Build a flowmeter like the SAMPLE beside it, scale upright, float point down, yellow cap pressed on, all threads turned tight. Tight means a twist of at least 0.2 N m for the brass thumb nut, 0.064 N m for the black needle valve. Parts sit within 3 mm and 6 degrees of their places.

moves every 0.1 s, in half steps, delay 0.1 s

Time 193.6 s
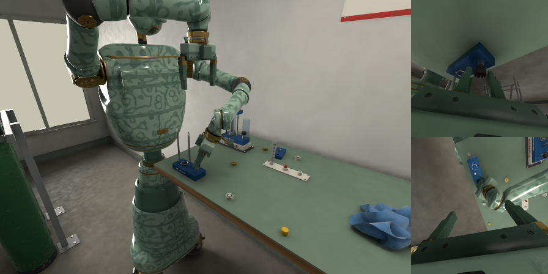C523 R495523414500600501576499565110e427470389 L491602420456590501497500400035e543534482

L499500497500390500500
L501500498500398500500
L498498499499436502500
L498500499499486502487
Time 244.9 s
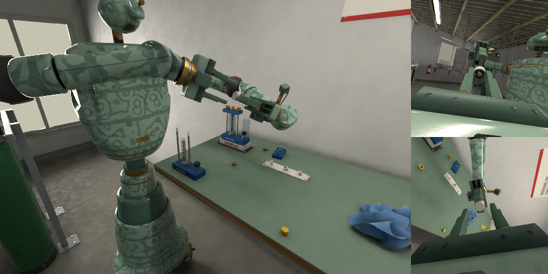C523 R517524390584541535538409516047e403509350 L523527393416459464461500592025e533532473

R523510508501502496492
R525512510
R522510510500500500491
R513506506 L498498499
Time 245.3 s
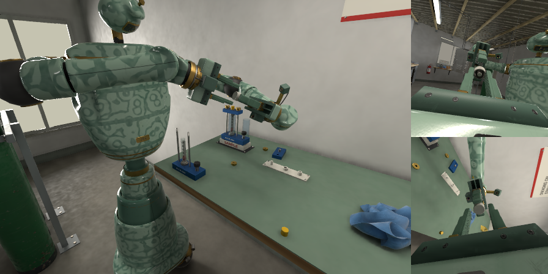C523 R522526392585539535536408515033e406511352 L523527393416459464461500592025e533532473

R503502502500500500489
R500500500
R500498500500500500494 L497500501500500500510
hold
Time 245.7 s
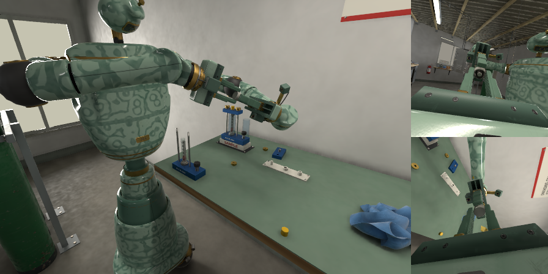C523 R523527392585540535537408515025e408512353 L523527393416459464461500592025e533532473

hold
R499500502
R497500501 L502496504
R489494498 L519490511
R476490496498500499500 L536482515
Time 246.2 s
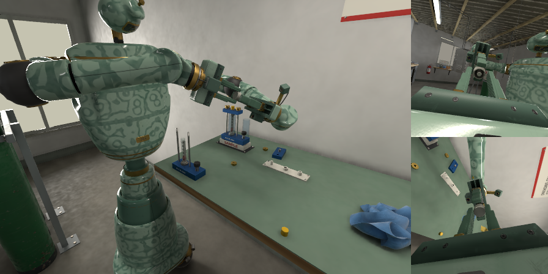C523 R523527392585540535537408515025e408512353 L523527393416459464461500592035e533532473

R458490508488496504500 L525486510
R439492529476490510500 L505494503
R424500555458480520500
R414512577441470530500
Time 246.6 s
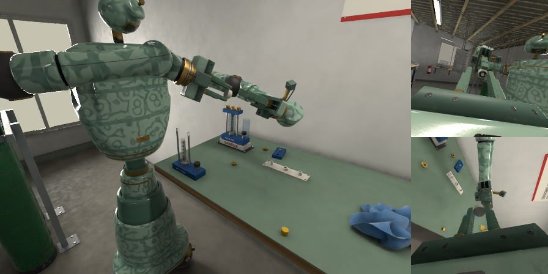C523 R515525395582545534539411525025e402506350 L529524395416459464461500592035e533531472

R414526589435462536500
R419540592437456537500
R426554592443452539500
R431566588449450540500
